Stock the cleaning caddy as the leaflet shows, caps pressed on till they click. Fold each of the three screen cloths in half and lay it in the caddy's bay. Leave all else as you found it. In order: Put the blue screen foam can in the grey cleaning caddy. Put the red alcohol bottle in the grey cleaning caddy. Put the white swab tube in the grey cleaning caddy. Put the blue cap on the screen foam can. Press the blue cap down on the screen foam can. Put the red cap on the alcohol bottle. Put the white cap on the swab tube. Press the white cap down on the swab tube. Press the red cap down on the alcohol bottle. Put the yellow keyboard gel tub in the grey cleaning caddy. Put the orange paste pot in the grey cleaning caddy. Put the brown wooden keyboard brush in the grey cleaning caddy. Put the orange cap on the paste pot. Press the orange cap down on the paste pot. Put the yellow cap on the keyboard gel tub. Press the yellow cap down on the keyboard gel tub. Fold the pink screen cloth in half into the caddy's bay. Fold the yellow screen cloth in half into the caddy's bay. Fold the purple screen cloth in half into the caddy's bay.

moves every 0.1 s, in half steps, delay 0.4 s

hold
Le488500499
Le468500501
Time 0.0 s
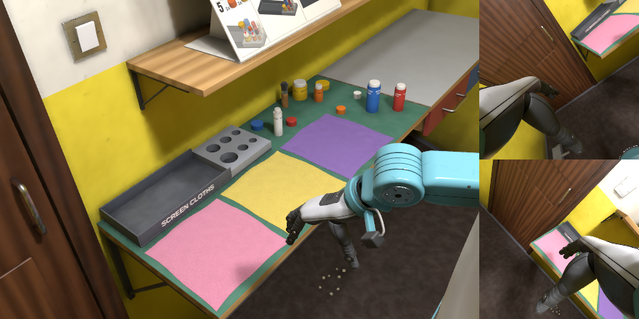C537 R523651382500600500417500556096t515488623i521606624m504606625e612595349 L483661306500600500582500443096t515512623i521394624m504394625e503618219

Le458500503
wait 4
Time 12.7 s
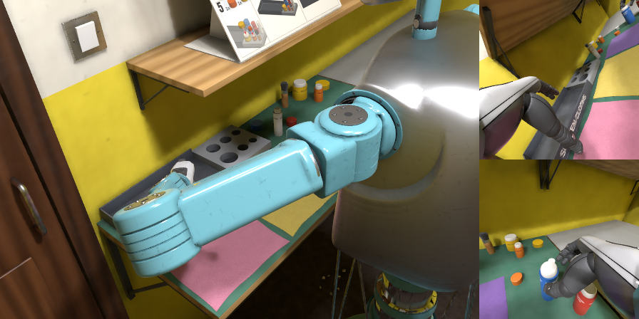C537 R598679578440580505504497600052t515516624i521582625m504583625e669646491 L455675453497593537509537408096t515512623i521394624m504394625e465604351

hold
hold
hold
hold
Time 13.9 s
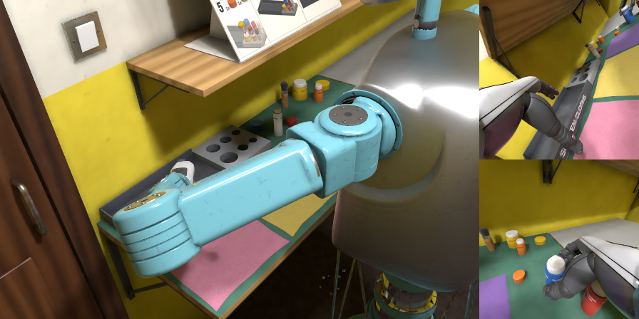C537 R595684578440580505504497600056t515512625i521583626m504582625e667649492 L455675453497593537509537408096t515512623i521394624m504394625e465604351

Rt500505500i500495500m500495500
hold
Rt500504500i500495500m500495500
Rt500504500i500495500m500495500
Rt500504500i500494500m500495500
Rt500504500i500494500m500495500
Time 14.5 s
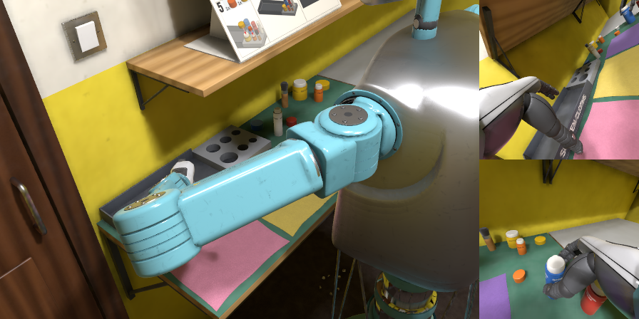C537 R595684578440580505504497600050t515514625i521580626m504579625e667649492 L455675453497593537509537408096t515512623i521394624m504394625e465604351

Rt500504500i500494500m500495500
Rt500499500i500499500m500495500
Rt500505499i500497499m500500499
Rt500511498i500494498m500499499
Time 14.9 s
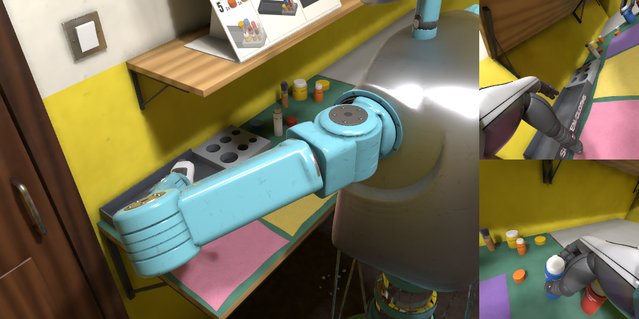C537 R595684578440580505504497600040t515519625i521574626m504574625e667649492 L455675453497593537509537408096t515512623i521394624m504394625e465604351

Rt501516497i500491498m500498499
Rt501514497
Ri500490498m500496499
hold
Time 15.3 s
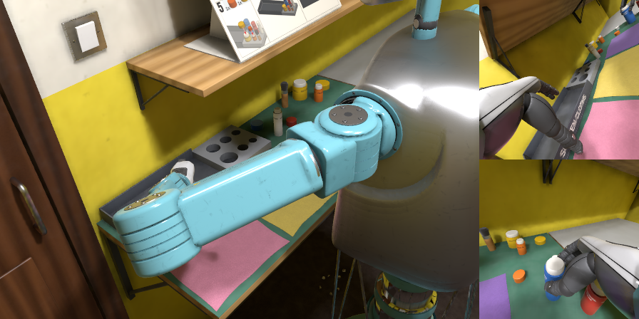C537 R595684578440580505504497600038t515519625i521572626m504571625e667649492 L455675453497593537509537408096t515512623i521394624m504394625e465604351

Rm500495499
hold
hold
R500494500
R500486500
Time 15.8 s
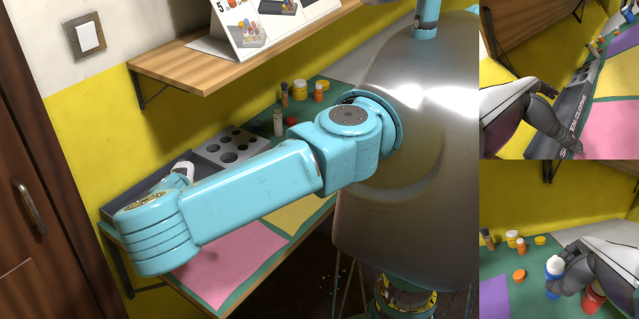C537 R595684578440580505504497600036t515521624i522572625m504572625e667649492 L455675453497593537509537408096t515512623i521394624m504394625e465604351

R498474496
R493468493
R478466482
R463468472
R445476456e484520500
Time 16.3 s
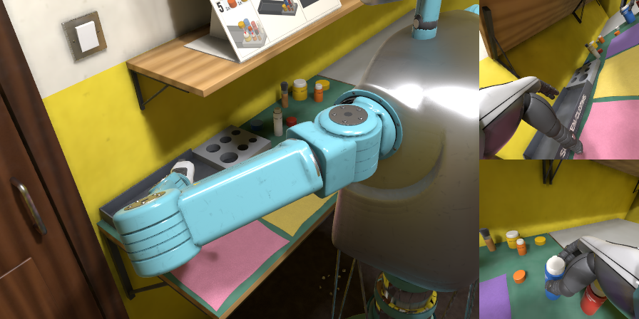C537 R595683578440580505504497600036t515520624i522571625m504571625e667649492 L455675453497593537509537408096t515512623i521394624m504394625e465604351

R432486445
R423490438
R419492436
R418492434
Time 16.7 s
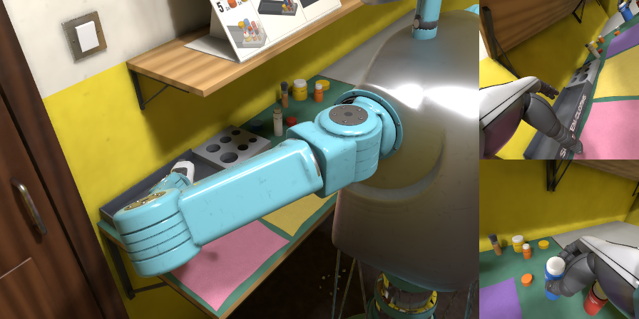C537 R591676574440580505504496600036t515520624i522571625m504571625e666650492 L455675453497593537509537408096t515512623i521394624m504394625e465604351

R418492434
R418494434
R416494435e430540500
R417494437e424538500
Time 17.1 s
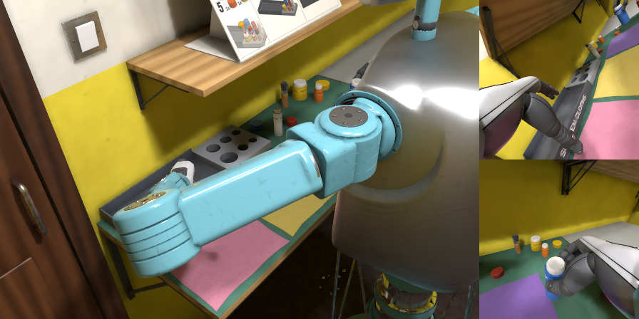C537 R575674562440580506505496600036t515520624i522571625m504571625e659658491 L455675453496593537509537408096t515512623i521394624m504394625e465604351

R415494439e417536495
R413498441498498500500
R411498443
R412500445e415516497
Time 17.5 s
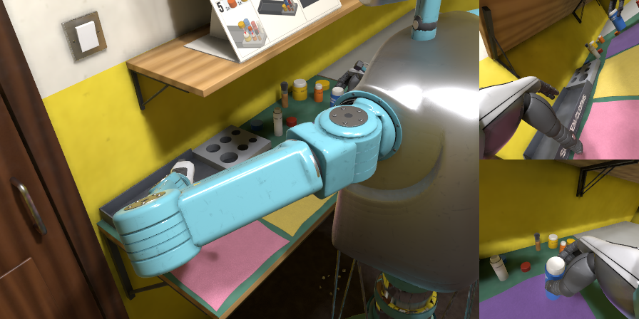C537 R558672548440580506505496600036t515520624i522571625m504571625e645667490 L455675453497593537509537408096t515512623i521394624m504394625e465604351

R412500445e423508514
R412500445t502514498i499491498e427500532
R412498445e426494544
R412498449e423488547
